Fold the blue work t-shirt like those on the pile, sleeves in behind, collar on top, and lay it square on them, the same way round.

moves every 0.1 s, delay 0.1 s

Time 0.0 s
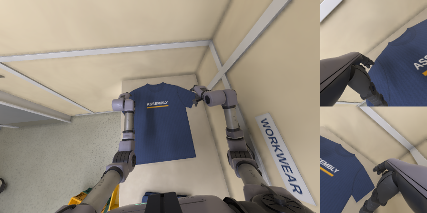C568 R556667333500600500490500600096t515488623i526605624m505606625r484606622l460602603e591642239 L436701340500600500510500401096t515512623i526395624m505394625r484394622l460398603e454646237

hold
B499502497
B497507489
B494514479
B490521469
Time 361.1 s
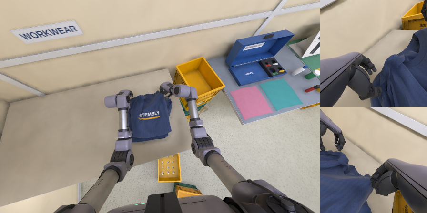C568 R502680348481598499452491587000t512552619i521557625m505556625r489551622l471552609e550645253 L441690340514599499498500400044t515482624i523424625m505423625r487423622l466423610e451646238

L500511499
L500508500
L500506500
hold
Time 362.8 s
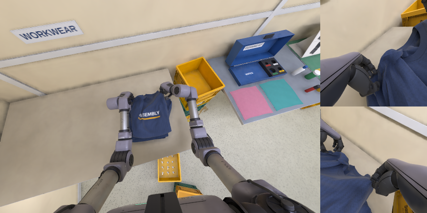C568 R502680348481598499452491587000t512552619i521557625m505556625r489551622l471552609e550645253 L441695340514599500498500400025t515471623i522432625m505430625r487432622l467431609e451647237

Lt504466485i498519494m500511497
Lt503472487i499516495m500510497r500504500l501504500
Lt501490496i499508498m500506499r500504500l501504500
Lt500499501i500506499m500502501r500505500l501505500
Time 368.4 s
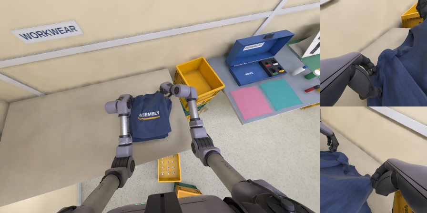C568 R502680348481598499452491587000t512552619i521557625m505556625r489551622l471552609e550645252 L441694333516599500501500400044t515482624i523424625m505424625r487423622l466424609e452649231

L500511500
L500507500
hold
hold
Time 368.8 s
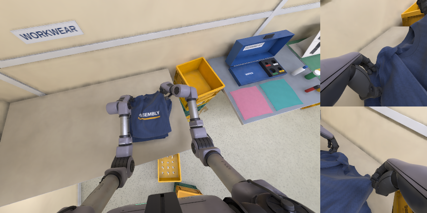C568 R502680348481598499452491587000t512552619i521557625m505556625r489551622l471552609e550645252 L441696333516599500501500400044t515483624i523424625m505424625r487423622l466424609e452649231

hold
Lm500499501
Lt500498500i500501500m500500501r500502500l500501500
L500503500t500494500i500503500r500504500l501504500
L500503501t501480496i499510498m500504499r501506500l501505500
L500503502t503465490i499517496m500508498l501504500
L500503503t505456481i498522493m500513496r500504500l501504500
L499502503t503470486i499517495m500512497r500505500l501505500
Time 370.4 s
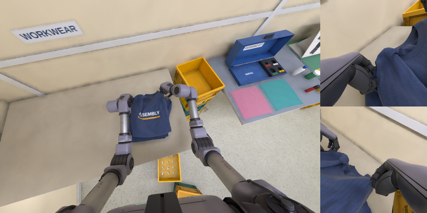C568 R502680348481598499452491587000t512552619i521557625m505556625r489551622l471552609e550645252 L441696336516599500501500400013t515465623i522436625m505437624r488436622l468435609e451648234

L500501501t501489497i500505498m500501499r500504500l501504500
Lt502474490i499513495m500506497r500504500
L500501501t504463482i498519493m500510497
Lt505469481i499517493m500510496l500501500
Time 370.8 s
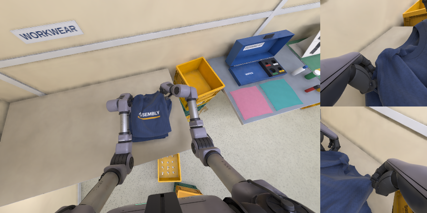C568 R502680348481598499452491587000t512552619i521557625m505556625r489551622l471552609e550645253 L441696337516599500501500400001t516456621i522441623m505439623r488440622l469439609e451648235

L499500501t505471482i499518493l500501500
Lt505470481i498520492m500509496r500501500l500502500
L500500501m500510497r500502500
L500500501t505470481i498521491l500502500
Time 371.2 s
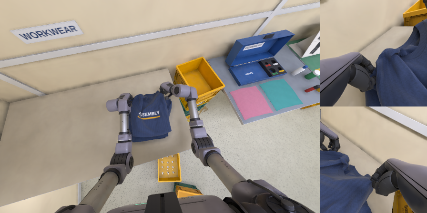C568 R502680348481598499452491587000t512552619i521557625m505556625r489551622l471552609e550645253 L440696338516599500501500400000t516454621i522440624m505441624r488442622l469441609e451648235

Lt505469480m500511496r500502500l500502500
Li498522491
Lt505468480
Lr500501500l500501500
L500500500i498522490m500511496r500502500l500501500
Li498523490l500501500
L500500500t506467479l500501500
Lm500511495l500501500
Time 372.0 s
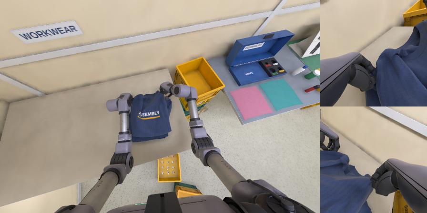C568 R502680348481598499452491587000t512552619i521557625m505556625r489551622l471552609e550645253 L440696338516599500501500400000t516454621i522440625m505441625r489445622l470444609e451648235

Lm500512495r500501499
Li498524490l500501500
hold
Lt506466478i498524489r500501500l500501500
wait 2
L500497500m500512494r500501500
L500493500
L499491500
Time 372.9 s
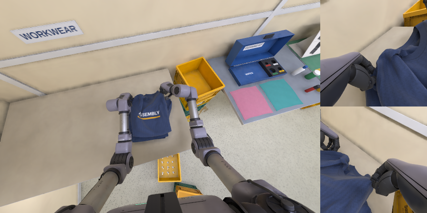C568 R502680348481598499452491587000t512552619i521557625m505556625r489551622l471552609e550645253 L440695338516599500501500400000t516453621i522441625m505442625r489447622l470445609e451648235

L499490500i498525489
L499490500
L499490500
L498489500501500501500t506467479l500501500
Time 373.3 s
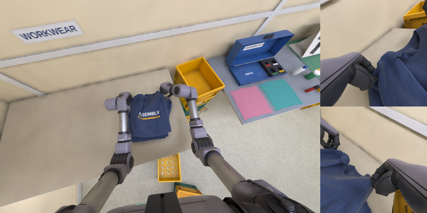C568 R502680348481598499452491587000t512552619i521557625m505556625r489551622l471552609e550645253 L440691338516599500501500400000t515453621i522440626m505442625r489447622l470445609e451648235

L497488499i498525488
L496489498501501501500
L495489498501501501500
L493488498501501501500
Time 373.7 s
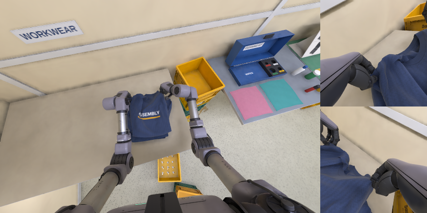C568 R502680348481598499452491587000t512552619i521557625m505556625r489551622l471552609e550645253 L438686337514599502501502400000t515452621i522440626m505442625r489447622l471446609e450648234

L492488497501501501500
L491487497502501502500
L490487496
L489486496501500501500
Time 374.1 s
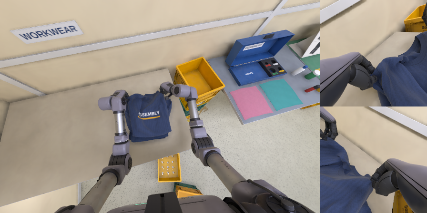C568 R502680348481598499452491587000t512552619i521557625m505556625r489551622l471552609e550645253 L435681336512599504499504400000t515452621i522440626m505442625r489447622l471446609e449648234

L489487496501501501500
L493492498
L498497499
hold
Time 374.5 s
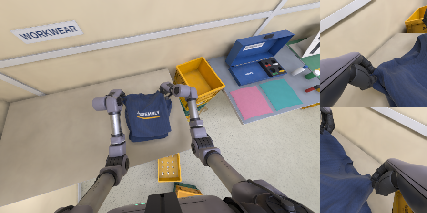C568 R502680348481598499452491587000t512552619i521557625m505556625r489551622l471552609e550645253 L431676334511599505498505400000t515452621i522440626m505442625r489447622l471446609e445649233

hold
hold
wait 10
R504490497502500500500 L498494499502499501500
R507481494503500500500 L497488498503499501500
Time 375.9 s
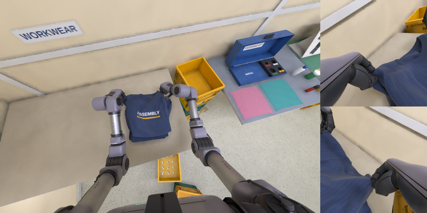C568 R502679347481598500452491587000t512552619i521557625m505556625r489551622l471552609e550645252 L431676334511599505499505400000t515452621i522440626m505442625r489447622l471446609e445649232

R508478493504500500500 L498486496503500501500
R507477494504500499500 L497485497504500501500
R507478493504500499500 L497484497504500501500
R507478493504500500500 L498485497503500501500
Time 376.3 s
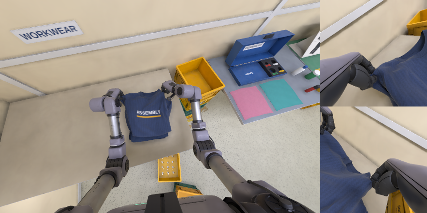C568 R506669345482598506452486587000t512552619i521557626m505556625r489551622l471552609e553647248 L430669333509599511499511401000t515452621i522440626m505442625r489447622l471446609e445650230

R507477494504500500500 L498484497503500501500
R506478495504501499500 L498484497504499501500
R505478495504501499500 L498484498504499501500
R505478495504500500500 L498484498503500501500
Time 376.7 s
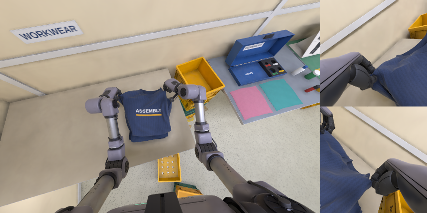C568 R509660342483598512453481586000t512552619i521557626m505556625r489551622l471552609e555648247 L429662332507598517500517401000t515452621i522440626m505442625r489447622l471446609e445650229

R506476496504500500500 L499483498503500501500
R506477496504500499500 L499483498503500501500
R505477496504500499500 L499483498503500501500
R504477497504500500500 L499482499504500501500
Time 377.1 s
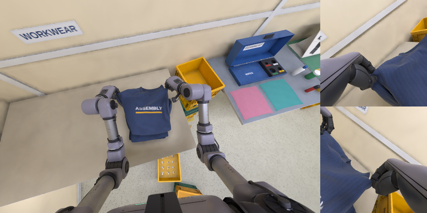C568 R511649340483597519452476584000t512552619i521557626m505556625r489551622l471552609e557648247 L428655331506598521499521402000t515452621i522440626m505442625r489447622l471446609e445650229

R503477499504500500500 L499482499504500501500
R503477499504500500500 L500482499504499501500
R502476499505501500500 L500481500504499501500
R503477499505501499500 L500481500505500501500
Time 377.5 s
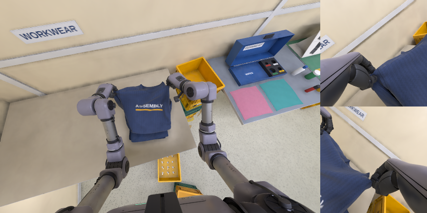C568 R512640340483596524452471583000t512552619i521557626m505556625r489551622l471552609e559647249 L428648331504596526500526404000t515452621i522440626m505442625r489447622l471446609e446650230

R502477499505500499500 L500481499506500502500
R502476500506500500500 L500480499506500502500
R502476500506500500500 L501480499505500501500
R502476499506500500500 L500479499505500501500
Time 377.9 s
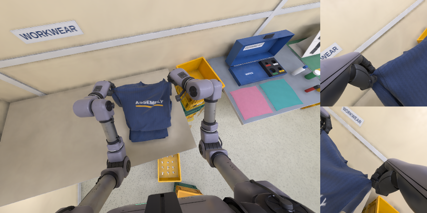C568 R514630340484593532453464581000t512552619i521557626m505556625r489551622l471552609e560646251 L428639331502594534499534406000t515452621i522440626m505442625r489447622l471446609e447649231

R502476499506500500500 L500479500506499501500
R502477500505500500500 L500479500506499501500
R502477500505500500500 L500479499505500501500
R501475500506500500500 L500478499505500501500
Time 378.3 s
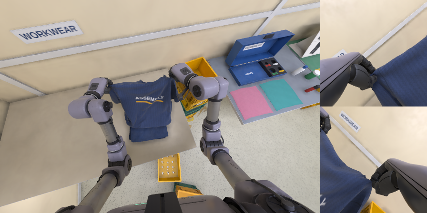C568 R514619340485590540453458577000t512552619i521557626m505556625r489551622l471552609e561644254 L428630331500591542500542409000t515452621i522440626m505442625r489447622l471446609e448649233

R501476499506500500500 L500478499506500501500
R501477499506501500500 L500478500506500501500
R501476499506501500500 L500479499506500501500
R501477500506500500500 L500479499506500501500
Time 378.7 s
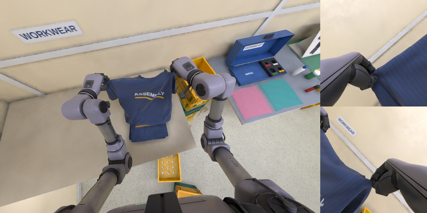C568 R515609340485586548453451573000t512552619i521557626m505556625r489551622l471552609e561642258 L428620331499587550499550413000t515452621i522440626m505442625r489447622l471446609e449648235

R501477500506500500500 L501478499505499501500
R501478500506500500500 L501479500505499501500
R501478500506500500500 L500479500506500501500
R501479499505500500500 L500480500506500502500
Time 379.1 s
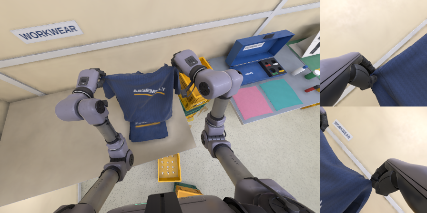C568 R515598340485582556453444569000t512552619i521557626m505556625r489551622l471552609e562639262 L428610331497582557499557418000t515452621i522440626m505442625r489447622l471446609e451646238

R501479500505501500500 L500480500506500502500
R501479501506501500500 L500480501505500501500
R500479501506500501500 L499479501505500501500
R500479501506500501500 L500479501506500501500
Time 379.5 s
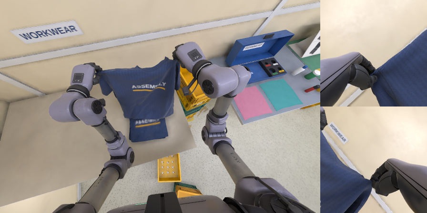C568 R516589340486577563453439564000t512552619i521557626m505556625r489551622l471552609e562636266 L428601331495577564497564423000t515452621i522440626m505442625r489447622l471446609e452644242

R501479501506500500500 L501480501506500501500
R500479502506500500500 L500479502506500502500
R500480503506501501500 L499479502506500502500
R499480502506501501500 L499479502506500501500
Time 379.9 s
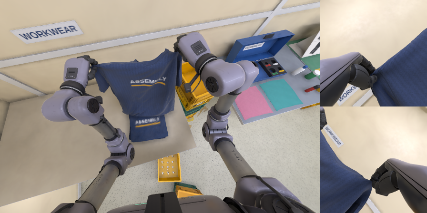C568 R516579341485571569454433558000t512552619i521557626m505556625r489551622l471552609e562633271 L428592332494571570496570429000t515452621i522440626m505442625r489447622l471446609e452642246

R499481501505500500500 L500480502506500501500
R500482502505500500500 L500481502505500501500
R501489502 L500488501503500501500
R500496500 Lm500513494
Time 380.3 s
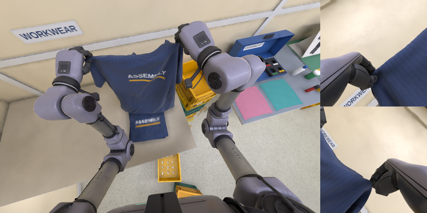C568 R516571342485565575454429553000t512553619i521557626m505556625r489551622l471552609e561630274 L428583333493565576495576435000t515451621i522440626m505442625r489447622l471446609e452639250

L500500500
R500500500
hold
hold
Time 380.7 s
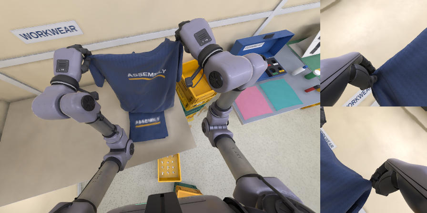C568 R516570342485564575455428553000t512553619i521557626m505556625r489551622l471552609e561629275 L428582333492564576494576435000t515451621i522440626m505442625r489447622l471446609e452639250

hold
R500499500 L500499500
R500495500e499496499 L500495500e501495500
R500488500e499489499 L500489500e501488500
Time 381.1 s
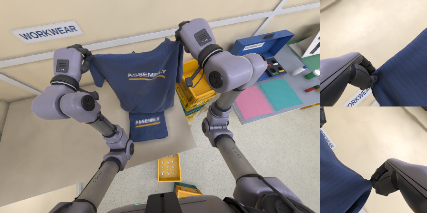C568 R516570342485564575455428553000t512553619i521557626m505556625r489551622l471552609e561629275 L428582333492564576494576435000t515451621i522440626m505442625r489447622l471446609e452639251

R500483500e500483499 L500483500e501483499
R500478500e500479500 L500478500e501479501
R500474500e499476503 L500474500e500476504
R500474501e499476503 L500474501e500476504
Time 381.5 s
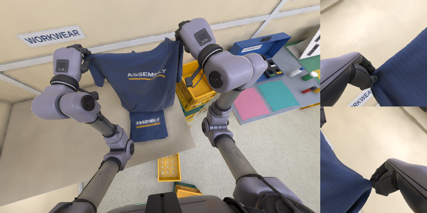C568 R516569342485564575455428553000t512553619i521557626m505556625r489551622l471552609e561629275 L428581333492564576494576435000t515451621i522440626m505442625r489447622l471446609e452639251

R500476501e500477501 L500476500e500477503
R500479500e500479500 L500479500e500479501
R500478499e500479500 L500478500e500479501
R500480500e500481498 L500480500e500480499
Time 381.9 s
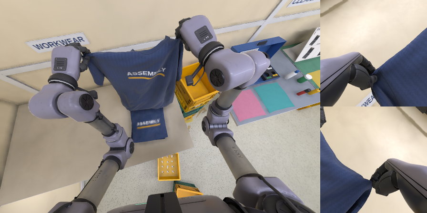C568 R516568342485564575455428553000t512553619i521557626m505556625r489551622l471552609e560628276 L428580333492564576494576435000t515451621i522440626m505442625r489447622l471446609e452638252

R500479500e500480499 L500479500e500479500
R500479500e500480500 L500479500e500479500
R500479500e500480499 L500479500e500480500
R500480500e500481498 L500481500e500480499
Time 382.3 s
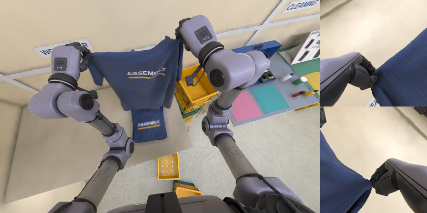C568 R516568342485564575455428553000t512553619i521557626m505556625r489551622l471552609e560628276 L428580333492564576494576435000t515451621i522440626m505442625r489447622l471446609e452638252

R500479500e500480499 L500479500e500479500
R500479500e500480499 L500479500e500479500
R500479500e500480500 L500479500e500479500
R500481500e500481499 L500481500e500481499
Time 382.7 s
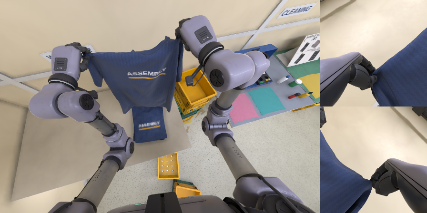C568 R516568342485564575455428553000t512553619i521557626m505556625r489551622l471552609e560628276 L428580333492564576494576435000t515451621i522440626m505442625r489447622l471446609e452638252

R500485500e501484496 L500485500e501483496
R500490500e501490495 L500491500e501488494
hold
L500499500
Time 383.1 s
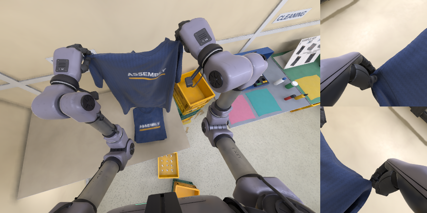C568 R516570342485564575455428553000t512553619i521557626m505556625r489551622l471552609e561629274 L428582333492564576494576435000t515451621i522440626m505442625r489447622l471446609e452639250

hold
hold
hold
hold
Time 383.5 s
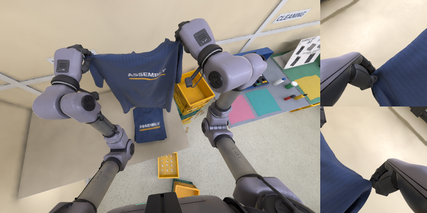C568 R516570342485564575455428553000t512553619i521557626m505556625r489551622l471552609e561629275 L428582333492564576494576435000t515451621i522440626m505442625r489447622l471446609e452639250

hold
hold
hold
hold
